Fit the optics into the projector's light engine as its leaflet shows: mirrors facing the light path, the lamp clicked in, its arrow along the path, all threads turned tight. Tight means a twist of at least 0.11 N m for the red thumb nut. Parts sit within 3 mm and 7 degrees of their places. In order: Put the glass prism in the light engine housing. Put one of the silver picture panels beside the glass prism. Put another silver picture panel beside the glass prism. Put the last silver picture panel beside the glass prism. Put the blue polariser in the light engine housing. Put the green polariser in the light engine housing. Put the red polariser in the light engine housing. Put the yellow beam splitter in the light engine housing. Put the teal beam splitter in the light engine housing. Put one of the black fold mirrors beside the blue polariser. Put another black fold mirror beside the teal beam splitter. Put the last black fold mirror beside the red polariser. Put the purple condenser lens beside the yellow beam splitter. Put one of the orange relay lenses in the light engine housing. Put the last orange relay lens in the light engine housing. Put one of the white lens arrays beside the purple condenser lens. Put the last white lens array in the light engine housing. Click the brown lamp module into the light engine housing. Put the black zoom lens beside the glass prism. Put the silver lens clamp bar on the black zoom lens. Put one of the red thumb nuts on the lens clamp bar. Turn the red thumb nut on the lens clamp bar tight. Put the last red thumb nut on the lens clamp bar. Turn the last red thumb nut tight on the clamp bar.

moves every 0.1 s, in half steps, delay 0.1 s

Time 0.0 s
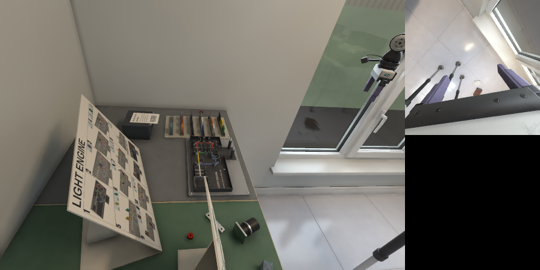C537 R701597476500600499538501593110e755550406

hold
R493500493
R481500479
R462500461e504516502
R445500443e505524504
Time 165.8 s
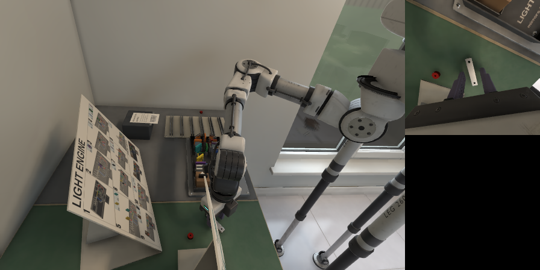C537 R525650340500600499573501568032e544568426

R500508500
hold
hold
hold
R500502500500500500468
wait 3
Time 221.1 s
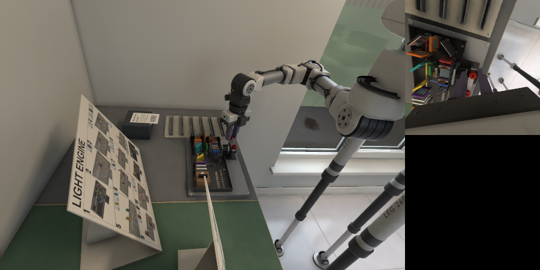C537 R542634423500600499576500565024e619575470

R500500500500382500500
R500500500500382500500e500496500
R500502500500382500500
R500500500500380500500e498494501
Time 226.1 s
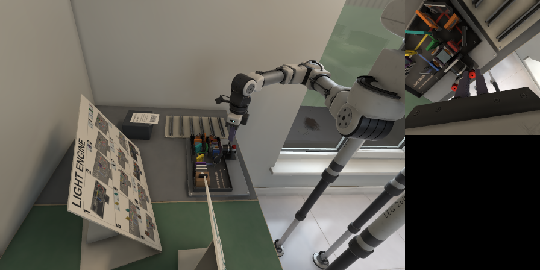C537 R543634423500600499548500588014e619575470

R496500501501620502500
R497500502501618502500e500498500
R497500502499618503500
R497500502501618502500e500500500
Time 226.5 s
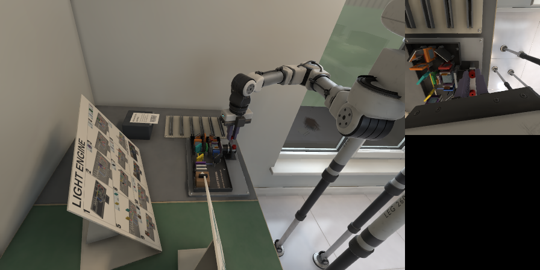C537 R542634423500600499597500523014e619576470

R497500502501614502500
R498500504500594500500
R499500503500568500500e503500501
R499500503501536502500
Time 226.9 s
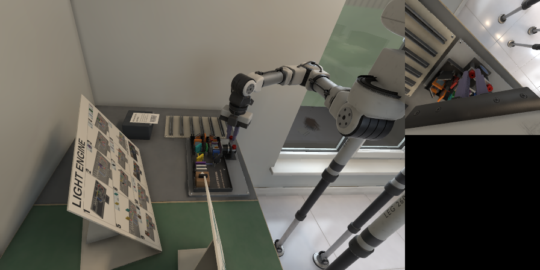C537 R542634423500600499585499448014e619577470

hold
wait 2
R499500503500500500510
hold
hold
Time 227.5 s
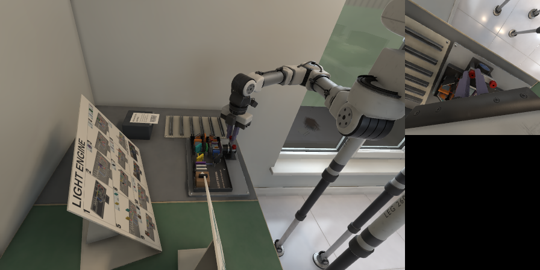C537 R542634423500600499576500435014e619576470

hold
hold
hold
hold
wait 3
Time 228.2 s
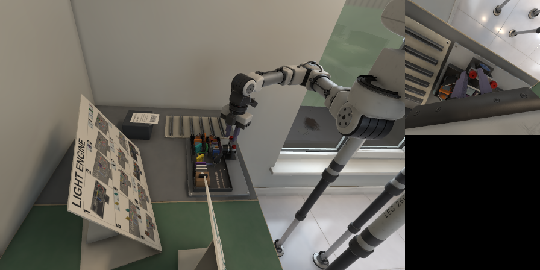C537 R542634423500600499576500435024e619576470

R500500500500484500500
R500500500500456500500
R500500500500426500500e500498500
R500500500500402500500
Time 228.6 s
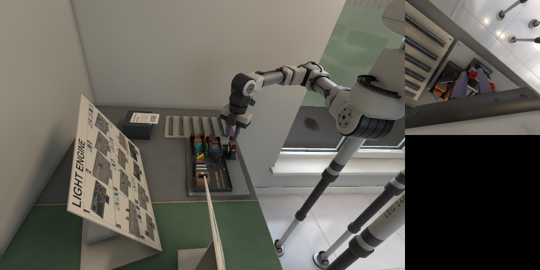C537 R542634423500600499587500451024e619576470

R500500500500388500500e497492499
R500500500500382500500
R500500500500382500500
R499498498500382500500e501496502
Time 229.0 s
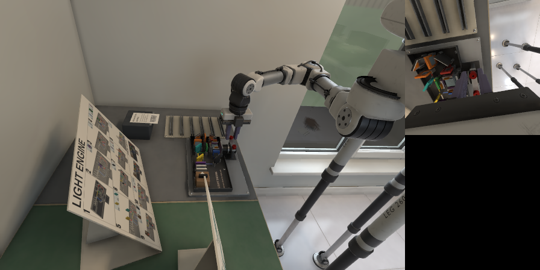C537 R542634423500600499596500528024e619576470

R500500500501382502500
R500500500501382502500
R500500500500382500500e500500500
R500500500502382499500
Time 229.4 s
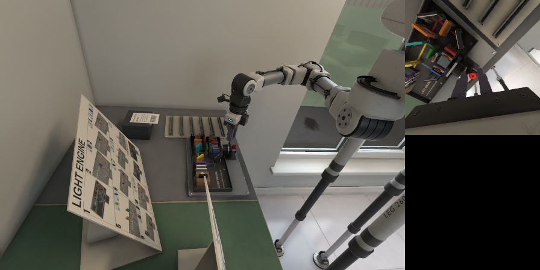C537 R542634423499600499543501590024e620576470

R500500500502382499500e498494501
R500500500500382500500
R500500500500382500500e500496500
R500500500500380500500
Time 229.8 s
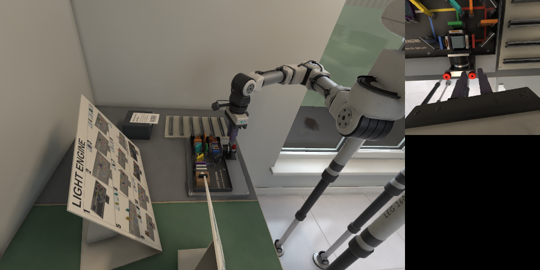C537 R542634423500600499462501592024e619575470

R500500500500380500500e501494502
R500500500500382500500
R500500500501382502500
R500500500501382502500e500498500
